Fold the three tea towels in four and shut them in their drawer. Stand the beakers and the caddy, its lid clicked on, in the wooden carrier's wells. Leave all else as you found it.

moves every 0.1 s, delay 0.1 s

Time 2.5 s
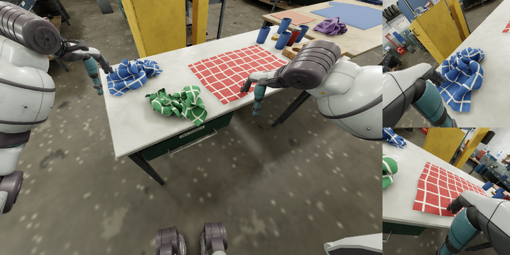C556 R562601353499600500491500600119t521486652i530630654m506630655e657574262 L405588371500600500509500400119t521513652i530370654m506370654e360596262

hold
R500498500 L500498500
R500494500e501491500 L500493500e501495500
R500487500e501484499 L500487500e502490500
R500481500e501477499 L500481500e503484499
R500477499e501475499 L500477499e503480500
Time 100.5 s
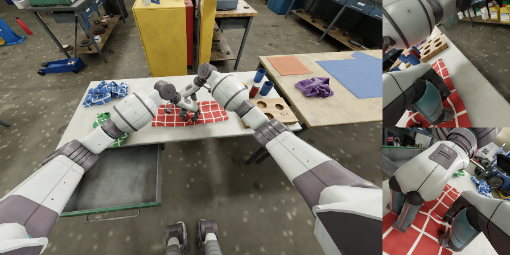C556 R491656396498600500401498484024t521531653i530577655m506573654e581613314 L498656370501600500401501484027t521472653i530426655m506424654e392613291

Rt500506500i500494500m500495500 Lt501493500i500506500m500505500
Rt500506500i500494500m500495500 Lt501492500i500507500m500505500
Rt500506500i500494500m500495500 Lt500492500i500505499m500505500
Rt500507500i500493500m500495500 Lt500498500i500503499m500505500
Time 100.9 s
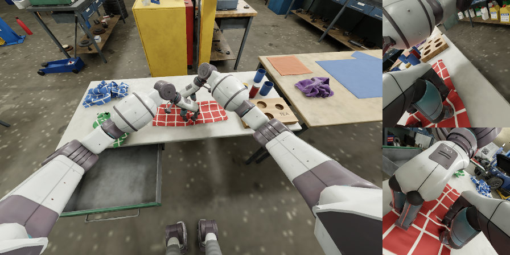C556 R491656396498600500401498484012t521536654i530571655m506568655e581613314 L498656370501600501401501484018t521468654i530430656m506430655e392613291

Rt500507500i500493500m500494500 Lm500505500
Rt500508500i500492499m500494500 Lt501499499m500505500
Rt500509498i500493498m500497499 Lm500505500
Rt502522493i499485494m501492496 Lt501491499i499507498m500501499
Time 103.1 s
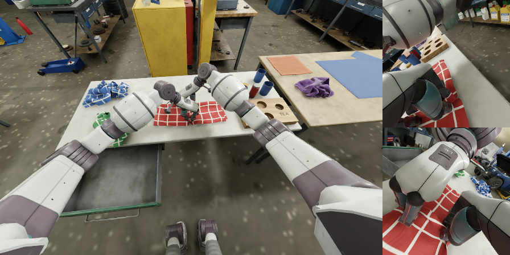C556 R491656396498600500401498484001t521540654i529560654m505562656e581613314 L498656370502600501401502484000t520459653i531439655m507438655e392613291

Lt505469489
hold
R500505501499500499500 Li498520491
hold
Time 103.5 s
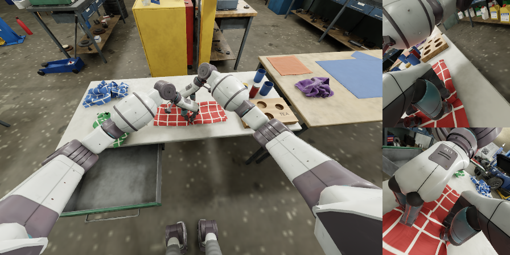C556 R491656396498600500401498484001t521540654i529560654m505562656e581613314 L498656370501600501401501484000t520459653i530439654m506438655e392613291

hold
R501505501500500500500
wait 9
R501499502 L499500500
R501492502 L499494499
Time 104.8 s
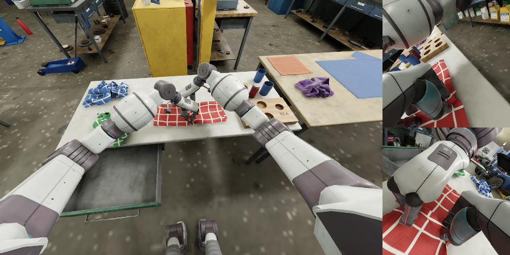C556 R491656396499600500401499484001t521540654i529560654m505562656e581613315 L498656370501600501401501484000t519459653i529439654m506438655e392613291

R501482502 L499484499
R501474501500501500500 L499475499
R501469500 L499470499500501501500
R501469500e506488508 L499470499
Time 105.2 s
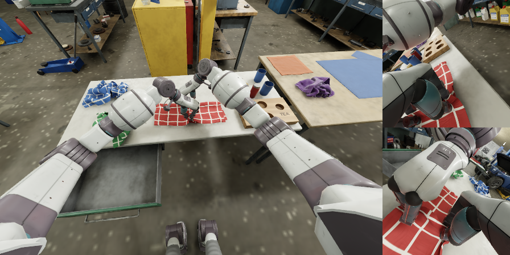C557 R491650396499600500401499485000t521540654i529561654m505562655e582611315 L498650369501600500401501484000t519459653i529440654m506438655e391611292

R501471500500500499500 L499471499
R501471501 L499472500
R500470501 L499472499
R501470501 L499471499
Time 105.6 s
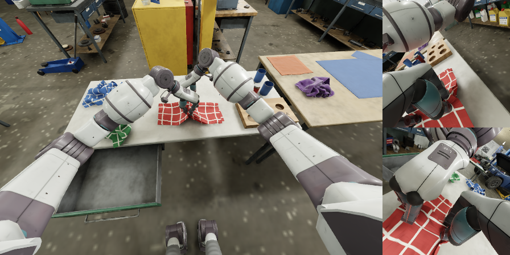C556 R492637396500600500401500485000t521540654i529561654m505562655e584606318 L497637369500600500401500485000t519459653i529440654m506438655e390606295

R501473501500501500500 L499473499499501500500
R501476501 L499478499e498487508
R501483501 L500484499
R501487501 L499488499
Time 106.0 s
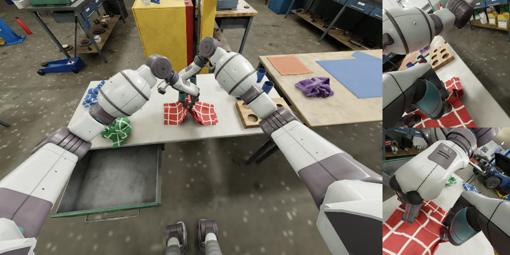C556 R492626396500600500401500486000t521540654i529561654m505561655e585603321 L497626369500600500401500486000t519459653i529440654m506438655e389602299

L500495499
R500497501
hold
hold
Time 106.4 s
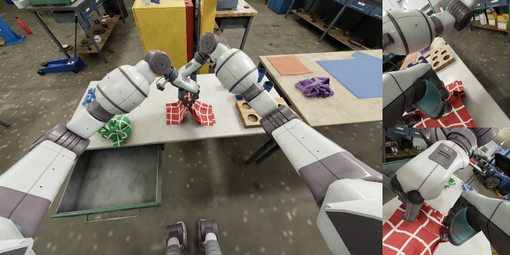C556 R492623396500600500401500486000t521540654i529561654m505561655e585601322 L497623369500600500401500486000t519459653i529440654m506438655e389600300

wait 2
R501493501 L500494499
R501485500 L500486498
R501473499500501500500 L500475497
R502468497 L500469495500501500500
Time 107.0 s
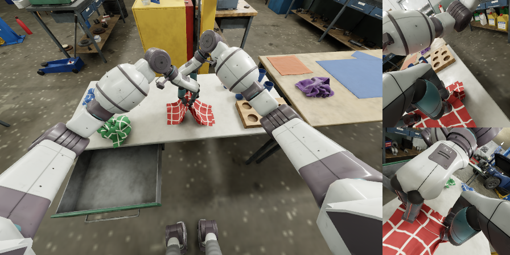C556 R492620396500600500401500486000t521540654i529561654m505561655e585600322 L497620369500600500401500486000t519459653i529440654m506438655e389599300

R502463496500501500500 L499464495
R502463497 L499464496500501500500
R501463497500501500500 L500465495
R501465497 L500465496499501500500
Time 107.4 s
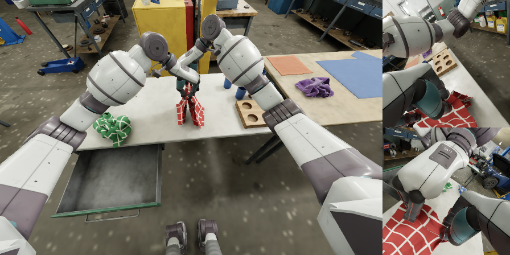C556 R493607394500600500401500488000t521540654i529561654m505561655e586596325 L496607367500600500401500488000t519459653i529440654m506438655e388594304

R502467497500501500500 L500468496
R502471498 L500472497500501500500
R501477499 L500479497
R500484499 L500484498
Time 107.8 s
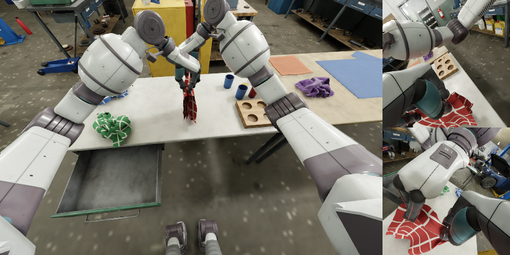C556 R493594393500600500401500489000t521540654i529561654m505561655e586591327 L496594366500600500401500489000t519459653i529440654m506438655e389588308

R500492500 L499492499
hold
hold
R500499501
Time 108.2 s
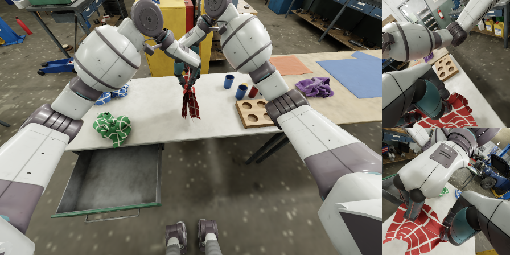C556 R493590392500600500401500489000t521540654i529561654m505561655e586589328 L496590365500600500401500489000t519459653i529440654m506438655e389586309

hold
L500501499
hold
hold
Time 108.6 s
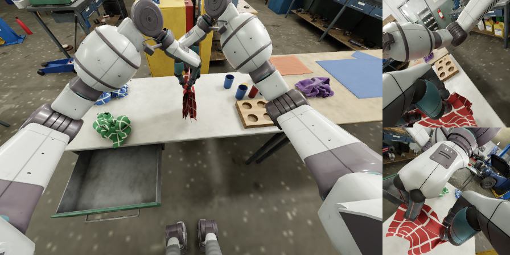C556 R493589392500600500401500489000t521540654i529561654m505561655e586589329 L496590365500600500401500489000t519459653i529440654m506438655e389586309

hold
hold
hold
hold
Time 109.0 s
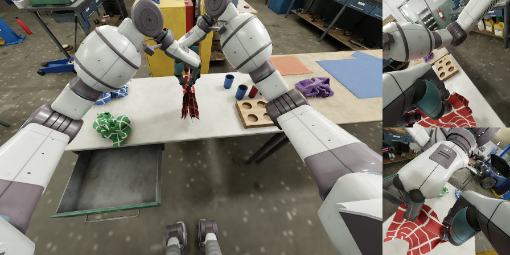C556 R493590392500600500401500489000t521540654i529561654m505561655e586589329 L496590365500600500401500489000t519459653i529440654m506438655e389586309

hold
hold
hold
hold
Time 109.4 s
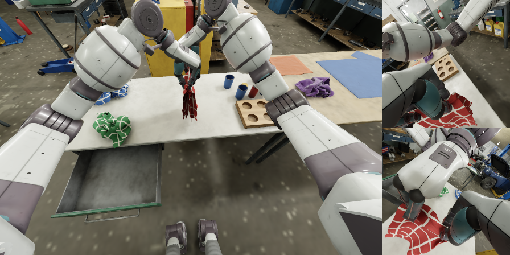C556 R493590392500600500401500489000t521540654i529561654m505561655e586589329 L496590365500600500401500489000t519459653i529440654m506438655e389586309

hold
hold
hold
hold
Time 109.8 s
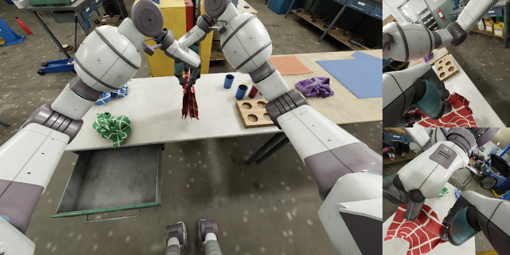C556 R493590392500600500401500489000t521540654i529561654m505561655e586589329 L496590365500600500401500489000t519459653i529440654m506438655e389586309

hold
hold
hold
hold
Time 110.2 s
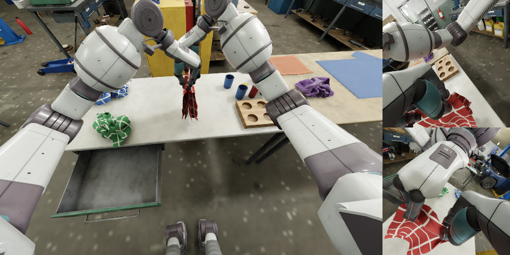C556 R493590392500600500401500489000t521540654i529561654m505561655e586589329 L496590365500600500401500489000t519459653i529440654m506438655e389586309

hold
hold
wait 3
B500501500
B498504500
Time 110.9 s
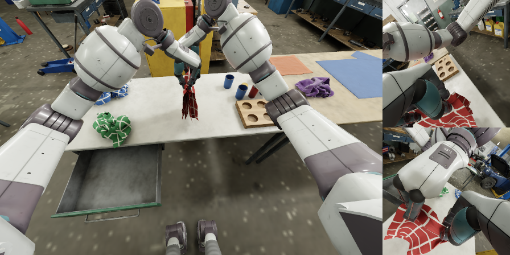C556 R493590392500600500401500489000t521540654i529561654m505561655e586589329 L496590365500600500401500489000t519459653i529440654m506438655e389586309

B496508500
B493512500
L498499498500500500500 B490516501
B488520501
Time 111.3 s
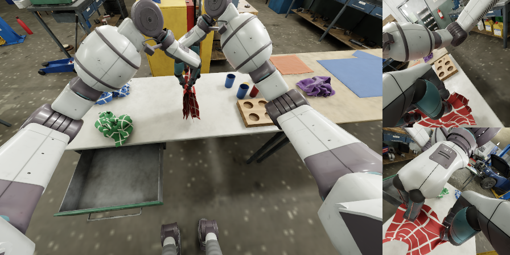C557 R493590392499600500401499489000t521540654i529561654m505561655e586589329 L496590365500600500401500489000t519459653i529440654m506438655e389586309

L499500499 B486524501
B484528500
B482531500
B481534501
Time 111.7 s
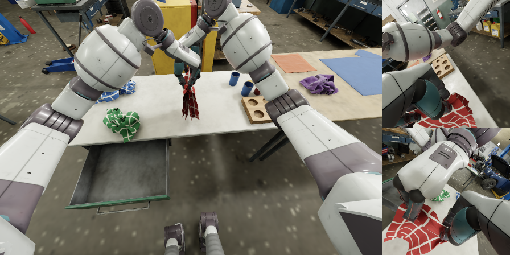C557 R493590392499600500401499489000t521540654i529561654m505561655e587589329 L496590365499600500401499490000t519459653i529440654m506438655e390586310

B479536501
B478538501
B477539501
B477540501
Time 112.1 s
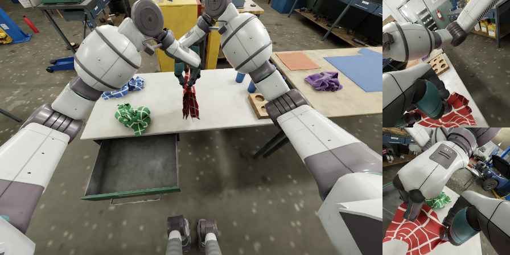C556 R493590392500600500401500489000t521540654i529561654m505561655e588589330 L496590365500600500401500490000t519459653i529440654m506438655e391586310

B476541501
B477541501
B477540501
B477539501
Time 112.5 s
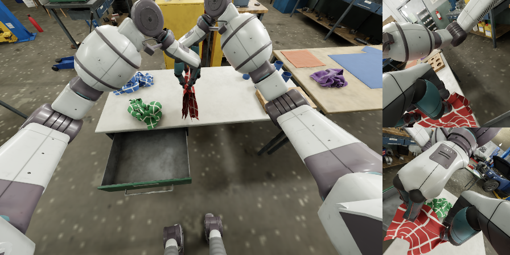C556 R493590392500600500401500489000t521540654i529561654m505561655e588589330 L496590365500600500401500490000t519459653i529440654m506438655e391586310

B478538501
B479536501
B481533501
B482531501
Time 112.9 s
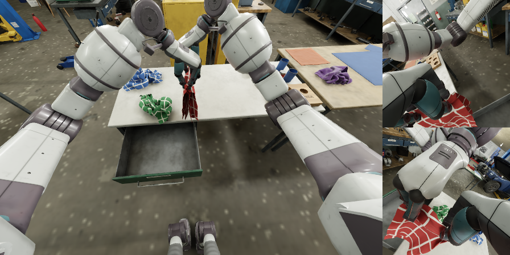C556 R493589392500600500401500489000t521540654i529561654m505561655e588589330 L497589365500600500401500490000t519459653i529440654m506438655e391586310

B484528501
B486524500
B489520500
B491516500
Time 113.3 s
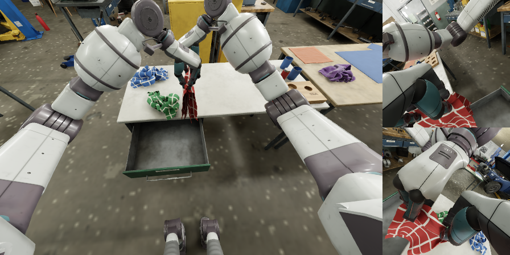C556 R493589392500600500401500489000t521540654i529561654m505561655e587589330 L497589365500600500401500490000t519459653i529440654m506438655e390586310

B493512500
B496507500
hold
hold
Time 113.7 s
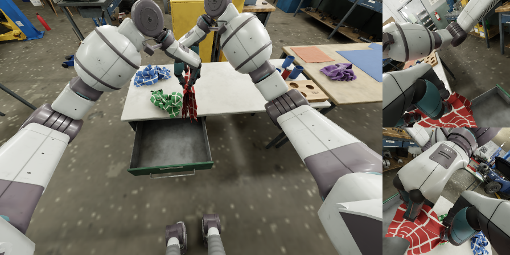C556 R493589392500600500401500489000t521540654i529561654m505561655e586589329 L497589365500600500401500490000t519459653i529440654m506438655e389586309

hold
R501500500
hold
R499499500 L499499499
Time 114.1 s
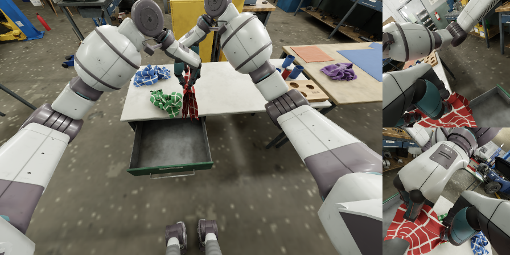C557 R493590392500600500401500489000t521540654i529561654m505561655e586589328 L496590365500600500401500490000t519459653i529440654m506438655e389586309

hold
R500500501
hold
hold
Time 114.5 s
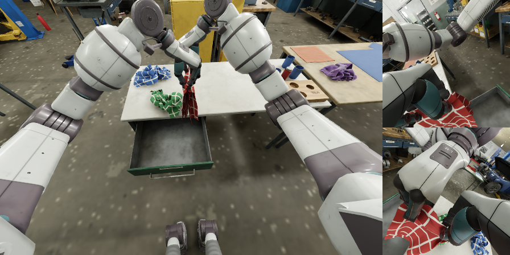C556 R493590392500600500401500489000t521540654i529561654m505561655e586589328 L496589365500600500401500490000t519459653i529440654m506438655e389586309

hold
hold
hold
hold
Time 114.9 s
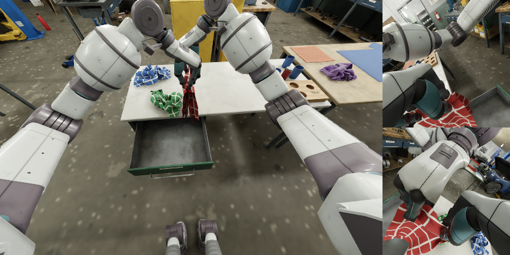C556 R493590392500600500401500489000t521540654i529561654m505561655e586589328 L496589365500600500401500490000t519459653i529440654m506438655e389586309

hold
hold
hold
hold
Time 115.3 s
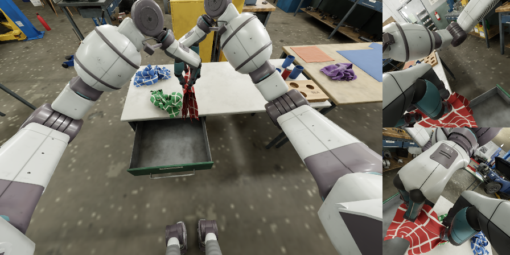C556 R493590392500600500401500489000t521540654i529561654m505561655e586589328 L496589365500600500401500490000t519459653i529440654m506438655e389586309

hold
hold
hold
hold
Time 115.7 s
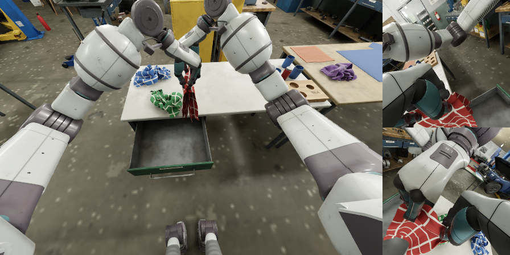C556 R493590392500600500401500489000t521540654i529561654m505561655e586589328 L496589365500600500401500490000t519459653i529440654m506438655e389586309

hold
hold
hold
hold
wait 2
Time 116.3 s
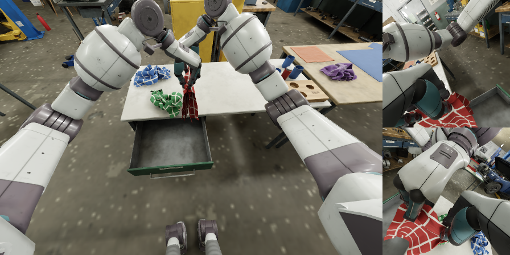C556 R493590392500600500401500489000t521540654i529561654m505561655e586589328 L496589365500600500401500490000t519459653i529440654m506438655e389586309

hold
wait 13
R501500496 L501501495
R503500489 L502501488
R505500482 L504501479500500500500
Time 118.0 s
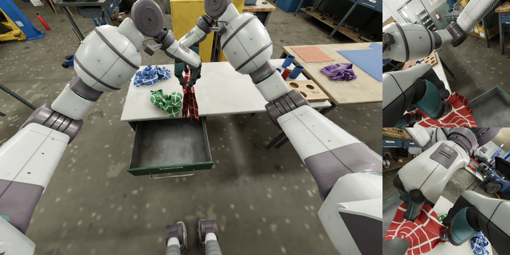C556 R494590391500600500401500489000t521540654i529561654m505561655e586589328 L497590364500600500401500490000t519459653i529440654m506438655e389586309

R507500477500501500500 L506501473
R508501474 L507502471
R508502474 L508503470
R509504474 L508504471
